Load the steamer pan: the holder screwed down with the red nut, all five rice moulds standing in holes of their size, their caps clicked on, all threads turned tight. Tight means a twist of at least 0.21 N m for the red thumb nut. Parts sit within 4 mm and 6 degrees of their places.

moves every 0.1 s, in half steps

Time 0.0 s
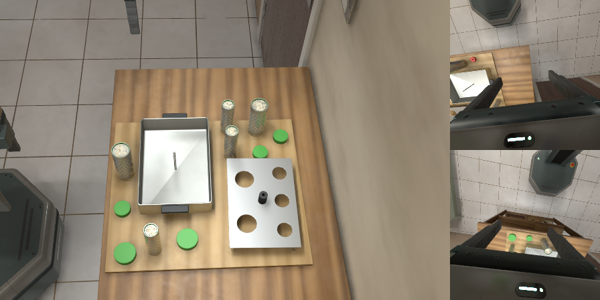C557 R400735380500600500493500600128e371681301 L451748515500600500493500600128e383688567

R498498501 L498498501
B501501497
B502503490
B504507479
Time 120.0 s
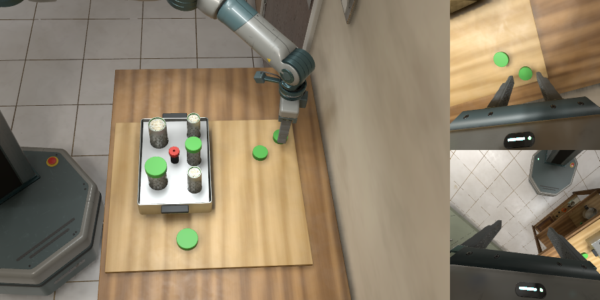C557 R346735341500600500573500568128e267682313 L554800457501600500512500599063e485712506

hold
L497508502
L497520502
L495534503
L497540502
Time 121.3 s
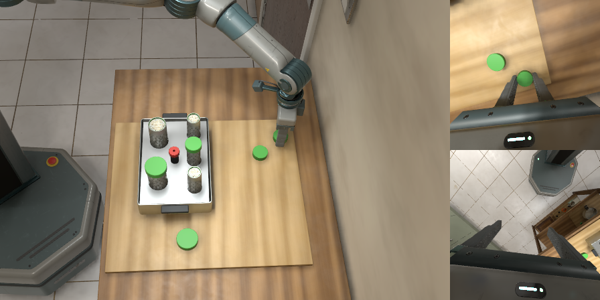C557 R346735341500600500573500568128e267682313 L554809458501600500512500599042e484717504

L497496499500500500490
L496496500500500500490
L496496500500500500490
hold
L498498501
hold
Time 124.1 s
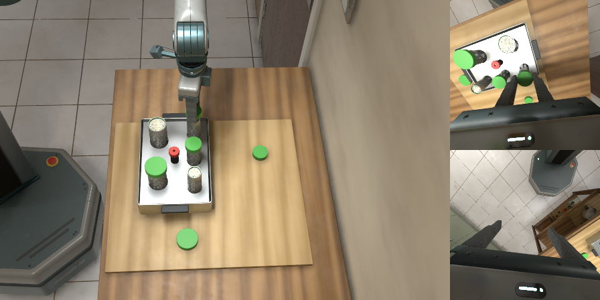C557 R346735341500600500573500568128e267682313 L491773452501600500512500599042e478700536

L494504501
hold
L497498502
hold
L500502500
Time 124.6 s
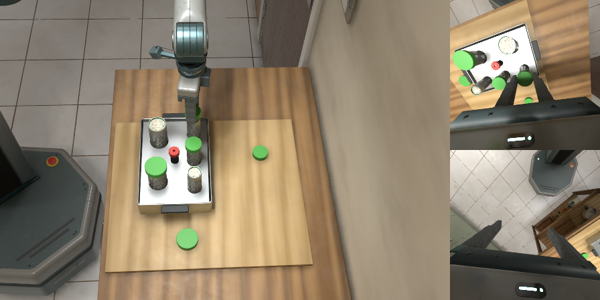C557 R346735341500600500573500568128e267682313 L491773452501600500512500599042e478701536

L501512497
L501522497
L500528500e502500492
Re501496502 L498530501e506502494
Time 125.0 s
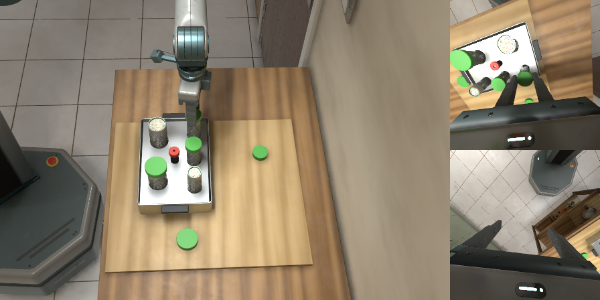C557 R346735341500600500573500568128e267682313 L491777451500600500512500599042e478701535

L498532501
L498532501
L498532501
L498532501
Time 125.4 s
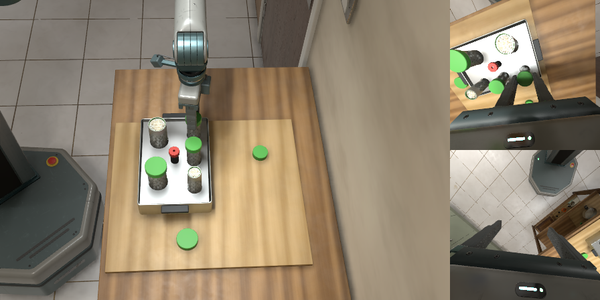C557 R346735341500600500573500568128e267681313 L491780451501600500512500599042e479702535

L499534503
hold
hold
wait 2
L498516504
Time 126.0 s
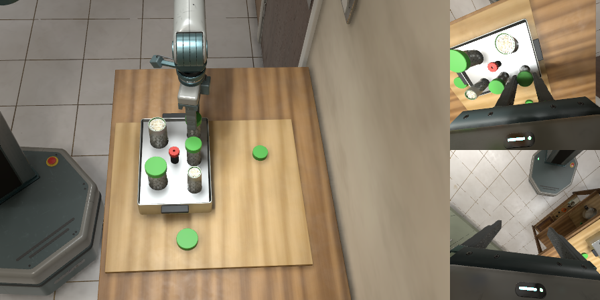C557 R346735341500600500573500568128e267681313 L491780451502600500512500599042e479702535

L498500504
L498488504
L498480504
L497478502
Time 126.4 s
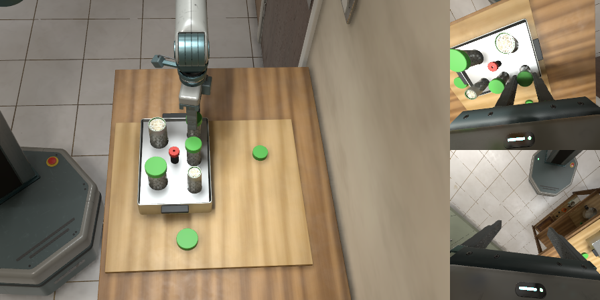C557 R347736341500600500573500568128e267681313 L492780451501600500512500599042e479702535

hold
L496490500
hold
hold
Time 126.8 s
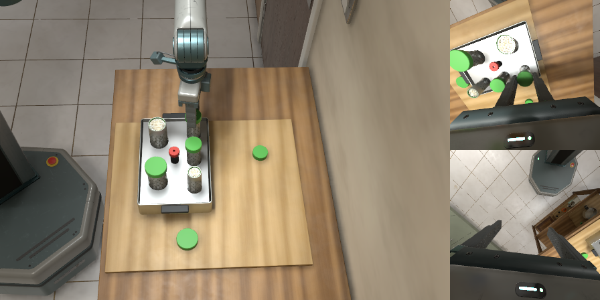C557 R346735341500600500573500568128e267681314 L491778451501600500512500599042e478701535

hold
hold
L497506502
L498514501500500500515
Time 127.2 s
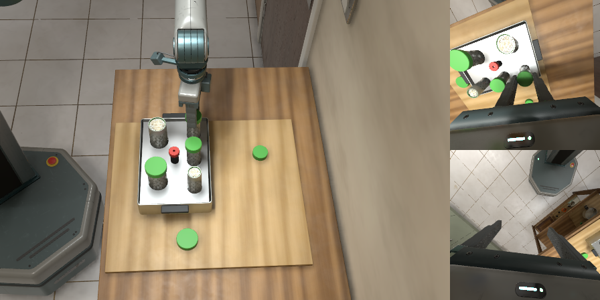C557 R346735341500600500573500568128e267681314 L491778451501600500512500599042e478701535

L498516501
hold
hold
hold
hold
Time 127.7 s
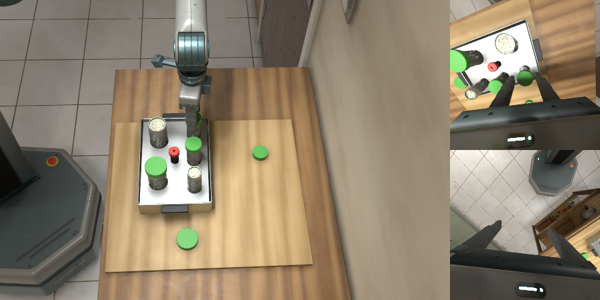C557 R346735341500600500573500568128e267681314 L491780451501600500512500599057e479702535

L500474500
L505454501
L526446497
L548458495
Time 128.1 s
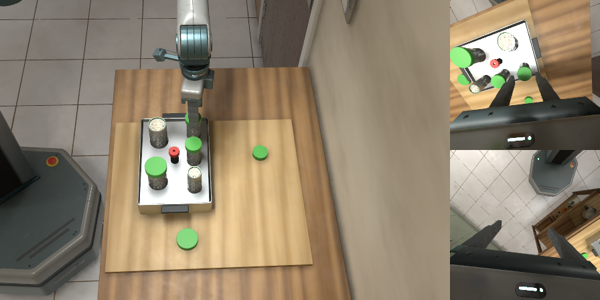C557 R346735341500600500573500568128e267681314 L494774451501600500512500599057e478701535

L578488487
L604520484e515496454
L617548483e521506440
L622560483501500497504
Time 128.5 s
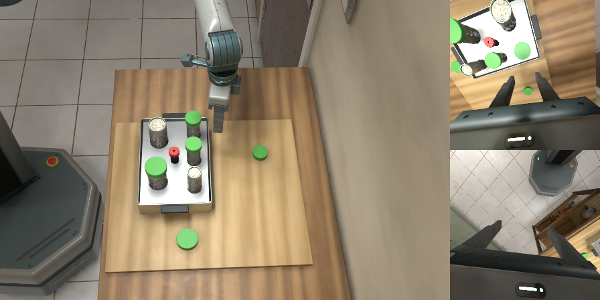C557 R346735341500600500573500568128e267681314 L511777448500600500512500599057e481700529

L620570484
L617574483
L611574485
L599574487
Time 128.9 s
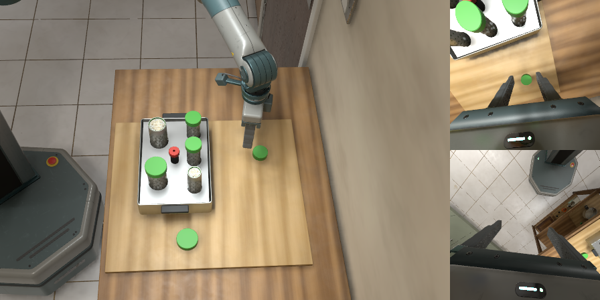C557 R346735341500600500573500568128e267681313 L531789445500600500512500599061e484705516

L570572490
L543564494
L520542498
hold
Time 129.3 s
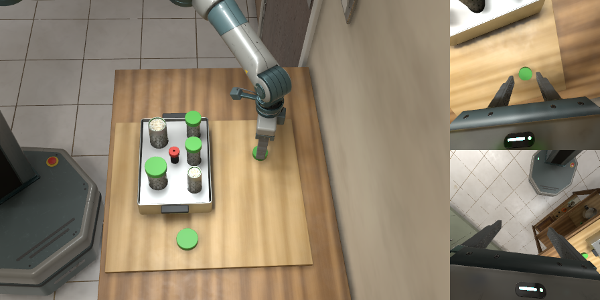C557 R347735341500600500573500568128e267681313 L538799443500600500512500599061e485710507

hold
hold
hold
L497510502
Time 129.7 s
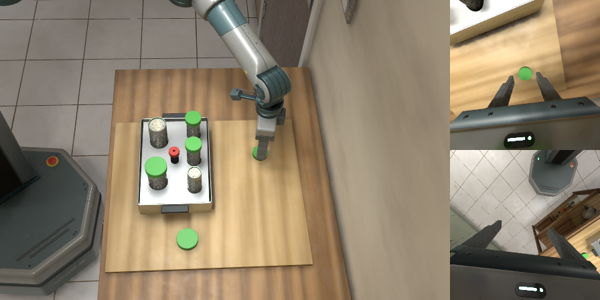C557 R346735341500600500573500568128e267681313 L538800443501600500512500599061e485711507

L497520502
L498534504
L498540501
L498538501
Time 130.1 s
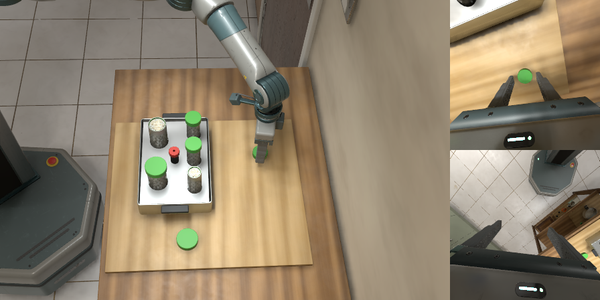C557 R346735341500600500573500568128e267681313 L538806444501600500512500599061e485713506

L498530501
L498516501
hold
hold
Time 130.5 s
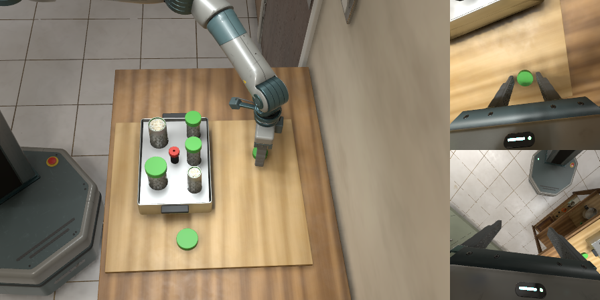C557 R346735341500600500573500568128e267681313 L538809444501600500512500599061e484715505

L498498501500500500460
L498498501500500500460
L498498501500500500460
L498498501500500500490
L498498501500500500490
L498498501500500500490
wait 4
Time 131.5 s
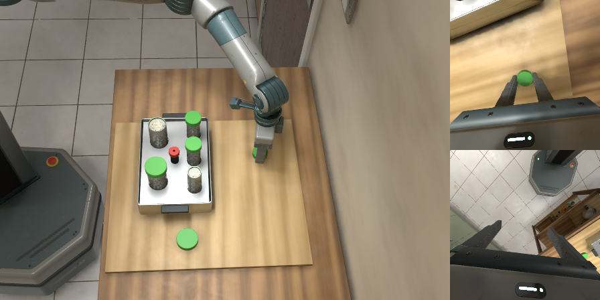C557 R346735341500600500573500568128e267681313 L538809444501600500512500599042e484715505

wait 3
L499498503
hold
hold
L492478498
L483456491
L463434475e502462508
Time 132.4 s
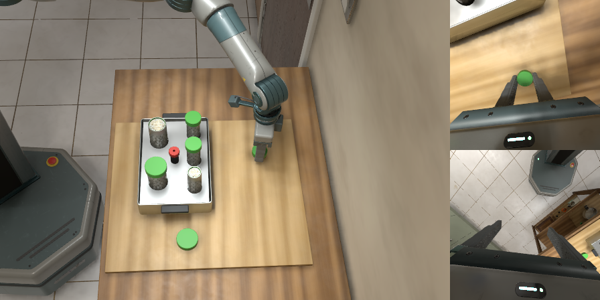C557 R347735341500600500573500568128e267681313 L538807443501600500512500599042e484714506

L443422461
L426416448
L418414441
L414416439
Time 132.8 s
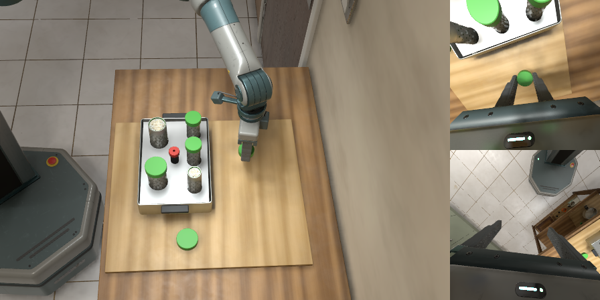C557 R346735341500600500573500568128e267681313 L525792434501600500512500599042e485707508

L414418439
L414416439
L412418440
L410424436
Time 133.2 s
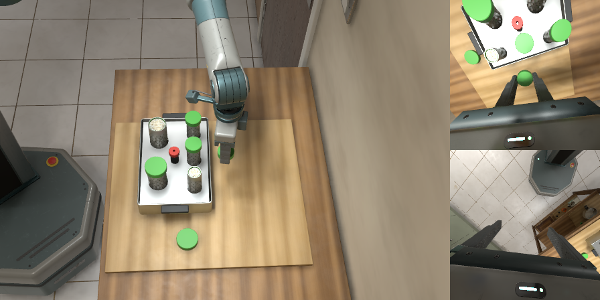C557 R346735341500600500573500568128e267681313 L513780425501600500512500599042e485701506

L407434434e501466453
L410452436
L418470441
L438496457
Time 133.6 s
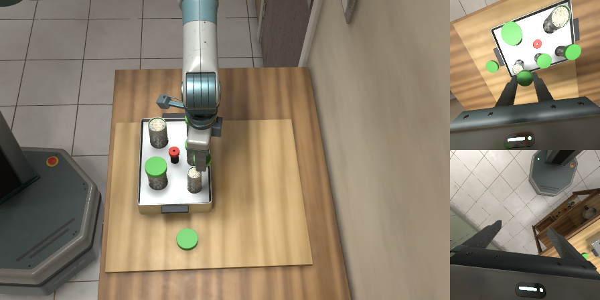C557 R346735341500600500573500568128e267681314 L496770413501600500512499599042e485696499

L458516471498500501500
L476520486
hold
hold
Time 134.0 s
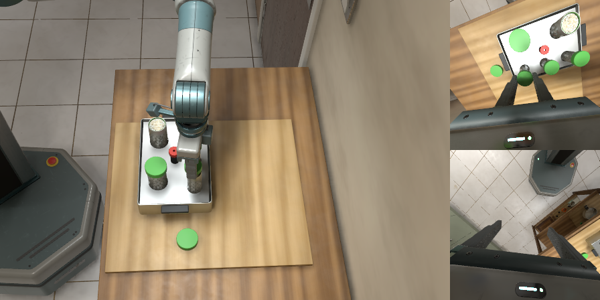C557 R346735341500600500573500568128e267681314 L492773411501600500512500599042e485697496

hold
hold
L502508499
L504520500
L504528500
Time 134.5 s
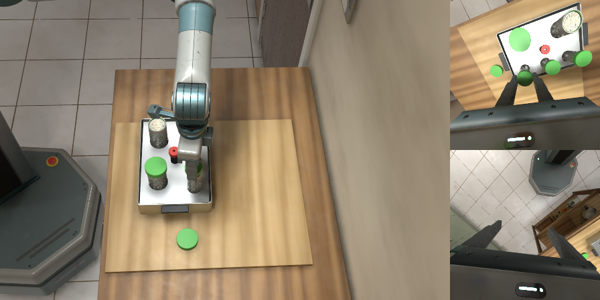C557 R346735341500600500573500568128e267681314 L493775410501600500512500599042e485698495

L503530501
L500532500
L498532501
L498532501
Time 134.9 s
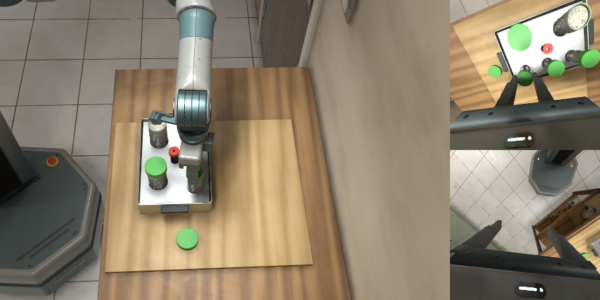C557 R346735341500600500573500568128e267681314 L493780410501600500512500599042e485700495

L499536503
hold
L500536504
hold
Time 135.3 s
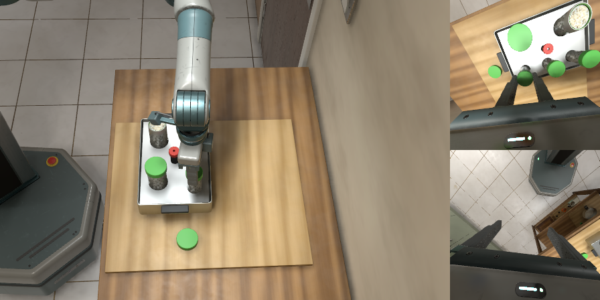C557 R346735341500600500573500568128e267681313 L493780410501600499512500599042e485701494

hold
hold
L500518504
L500502504
L500490504
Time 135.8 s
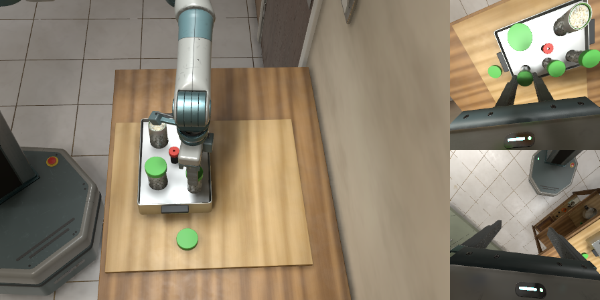C557 R346736341500600500573500568128e267682313 L493780410501600500512500599042e485701494

L498482504e499486503
L498480504
hold
hold
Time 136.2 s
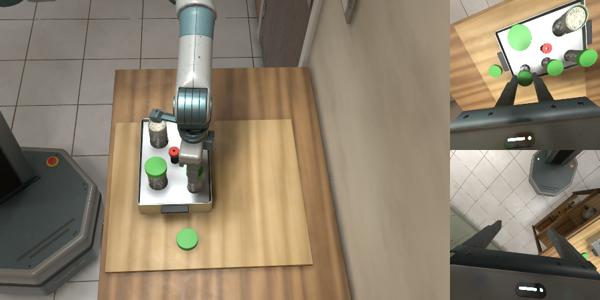C557 R346735341500600500573500568128e267681314 L493778410501600500512500599042e485699495

hold
hold
hold
hold
hold
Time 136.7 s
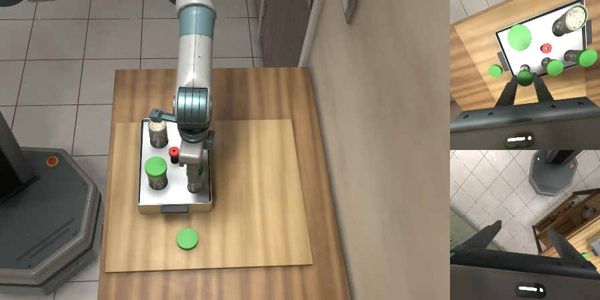C557 R346735341500600500573500568128e267681314 L493778410501600500512500599042e485699495

L497506502
L498514501500500500515
L498516501
hold
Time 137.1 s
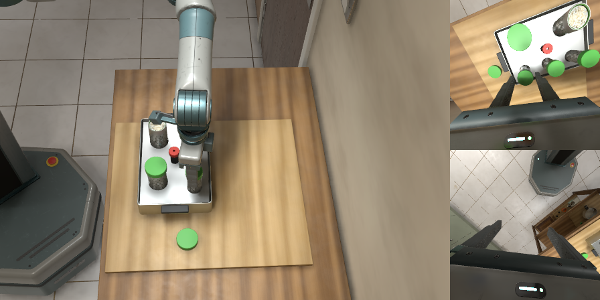C557 R346735341500600500573500568128e267681314 L493780410501600500512500599057e485700495

hold
hold
hold
L498476501
L497454495500504500500
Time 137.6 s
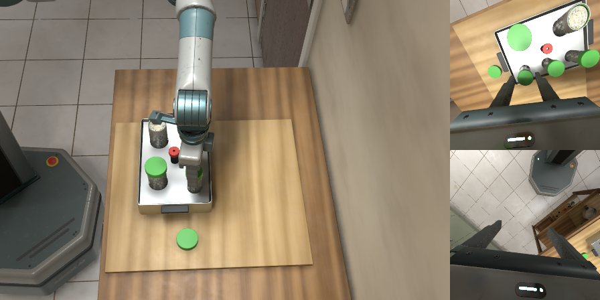C557 R346735341500600500573500568128e267681314 L493778410501600500512500599057e485700495

L495444475500512500500
L492452454500522500500
L489472428500534500500
L488488410500542500505
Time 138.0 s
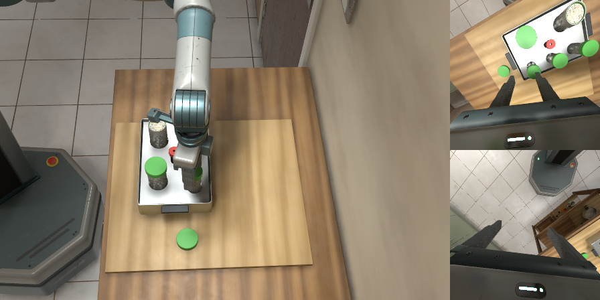C557 R346735341500600500573500568128e267681314 L492771401500600500526500597057e485697489

L486506404500544500500
L488524407501544497510
L489556416499540498500
L489584425499536498504e481546414
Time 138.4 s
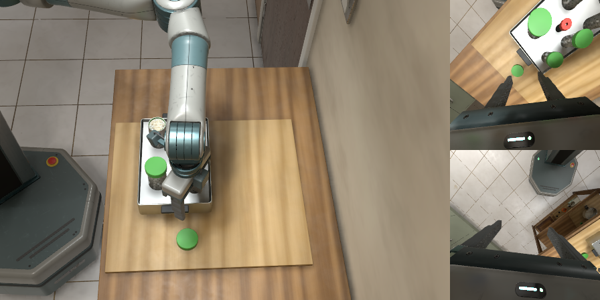C557 R346735341500600500573500568128e267681314 L490777386500600500549500587075e482699472

L491610440499530498500e480558421
L495618455499522498500e480562438
L497606474499514498500
L498580489
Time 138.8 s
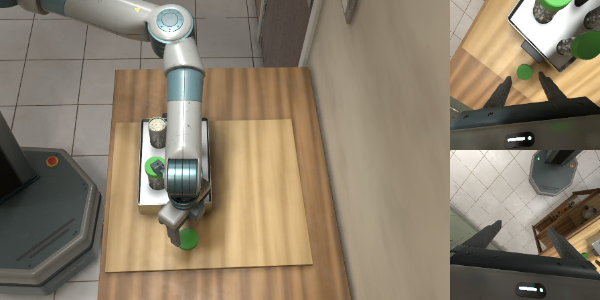C557 R346735341500600500573500568128e267681314 L489794378501600501559499580075e479709462

L499548498
hold
hold
hold
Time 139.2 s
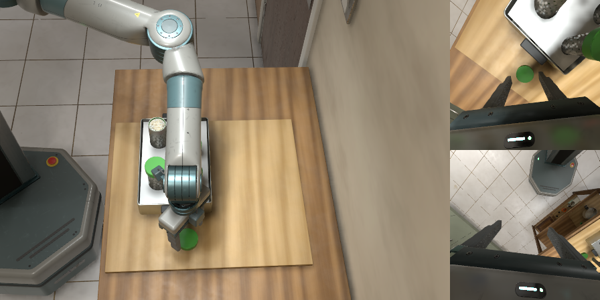C557 R346735341500600500573500568128e267681314 L489800378501600500560499580075e478712461

hold
L501516502
L501534502
L501548502
L501544502
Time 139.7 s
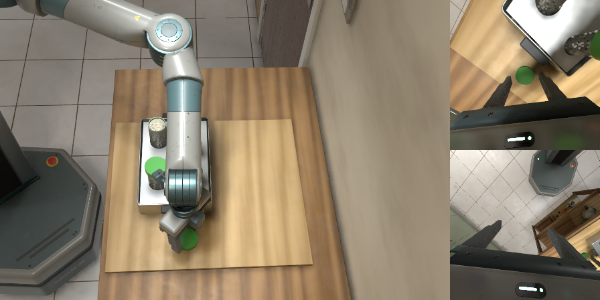C557 R346735341500600500573500568128e267681314 L489805378501600500560499580075e478715460

L499530503
L499514503
hold
L499500503500500500460
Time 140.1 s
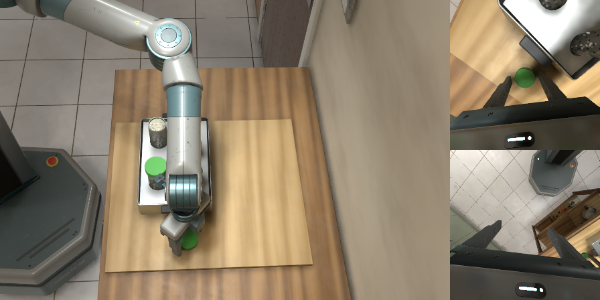C557 R346735341500600500573500568128e267681314 L489809378501600500560499580075e478717459

L499498503500500500460
L499498503500500500460
L499498503500500500490
L499498503500500500490
L499498503500500500490
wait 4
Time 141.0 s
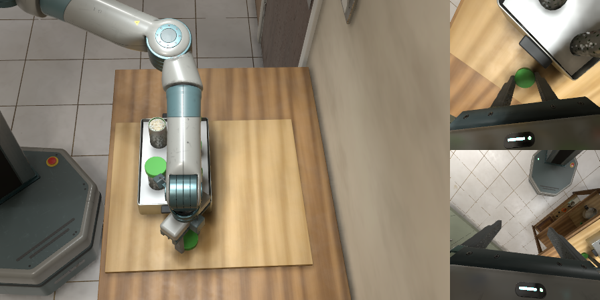C557 R346735341500600500573500568128e267681314 L489809378501600500560499580054e477717459

L498474501
L499448503
L497412506
L495388515
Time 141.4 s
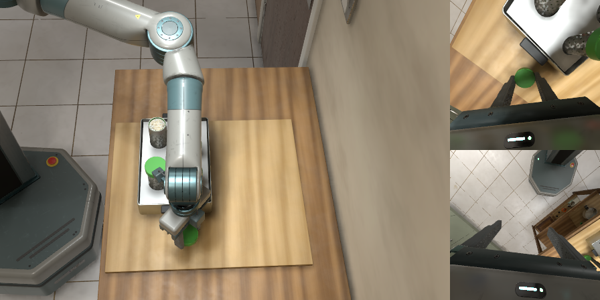C557 R346735341500600500573500568128e267681314 L489800378501600500560499580054e478713461

L487376533
L482378552
L475386570
L472396583e517440578
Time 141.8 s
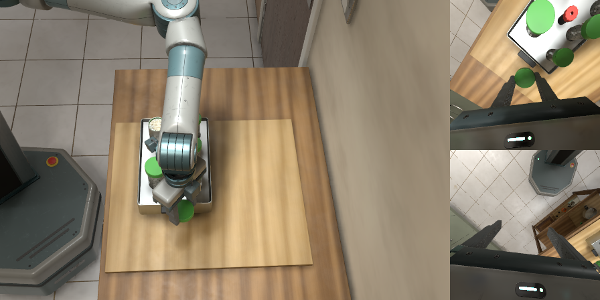C557 R346735341500600500573500568128e267681314 L486780387502600500560499580054e482702470

L468418597
L465442608
L460468620
L457482626
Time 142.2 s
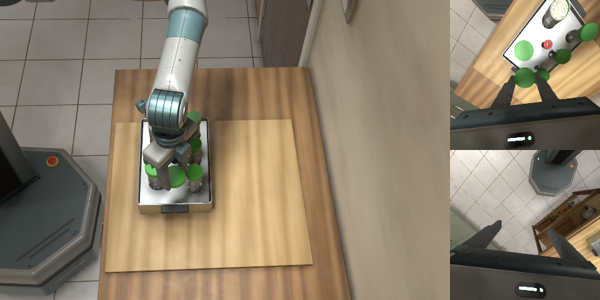C557 R346735341500600500573500568128e267681314 L481770404502600499560499580054e485696487

L456490632
L457492633
L455494634e489498622
L456494632
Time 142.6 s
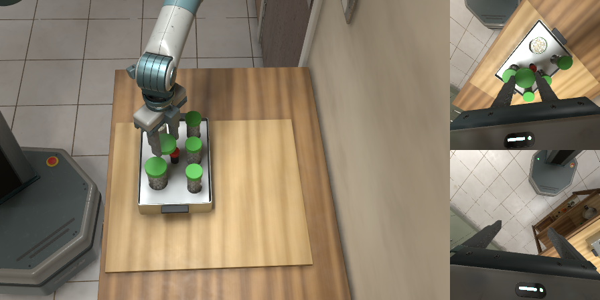C557 R346735341500600500573500568128e267681314 L474769427502600499560499580054e484696509

L458498623
L462506610
L472520583
L481530555
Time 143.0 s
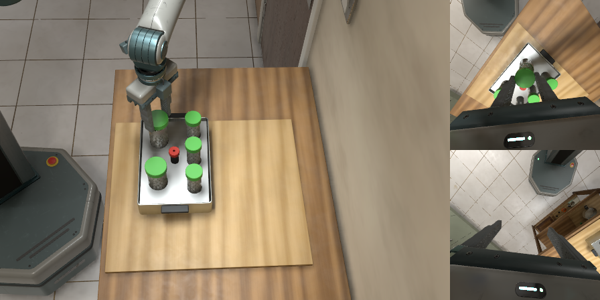C557 R346735341500600500573500568128e267681314 L469771444501600500560500580054e481697527

L490524527
L495514512
hold
hold
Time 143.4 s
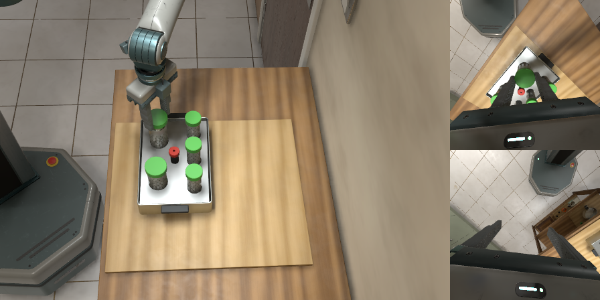C557 R346735341500600500573500568128e267681314 L468773446501600500560499580054e480699530

hold
L497508499
L499518498
L499526498
L499530498
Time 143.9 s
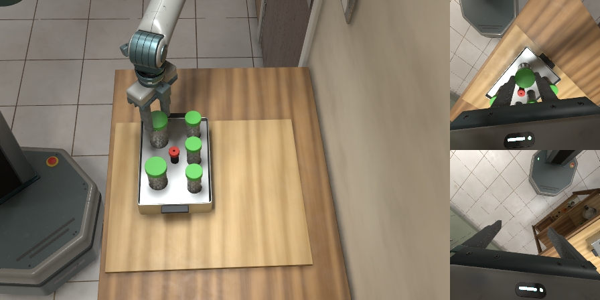C557 R346735341500600500573500568128e267681314 L468776446501600500560499580054e480700529

L497532499
L498534501
L498534501
L499534503
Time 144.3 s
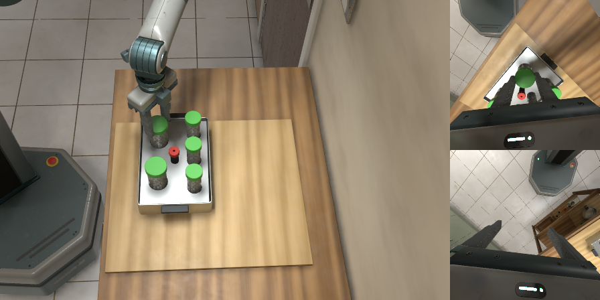C557 R346735341500600500573500568128e267681313 L468780445501600500560499580054e481702529

L499536503
hold
hold
hold
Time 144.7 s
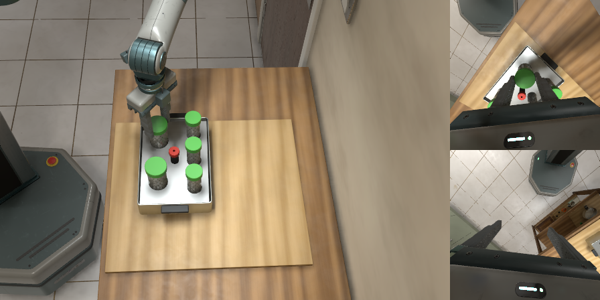C557 R346735341500600500573500568128e267681313 L468781445502600500561499580054e481702529

hold
hold
L500516504
L500502504e500494500
L499492503
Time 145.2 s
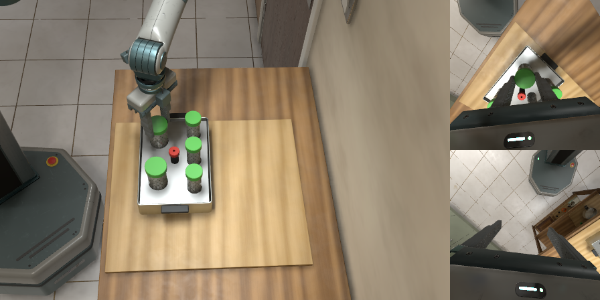C557 R346735341500600500573500568128e267681313 L468781445501600500560499580054e481702529

L499482503
L498480504
hold
hold
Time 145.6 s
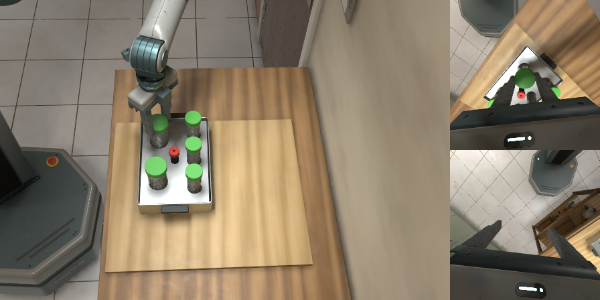C557 R346735341500600500573500568128e267681313 L468779446501600500560499580054e481701529

hold
hold
L498508501
L498516501500500500515
